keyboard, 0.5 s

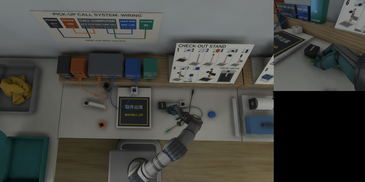R 214 1287 152, -60 80 -6, -10 0 100, 0, tips 13 31 104, 14 48 105, 5 38 53. Base. Camera 1314, 0 98 22, 100 0 0

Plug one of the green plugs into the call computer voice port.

> d31 r31 w5 e19 j2 thumb 0 -2 1 index 0 2 1
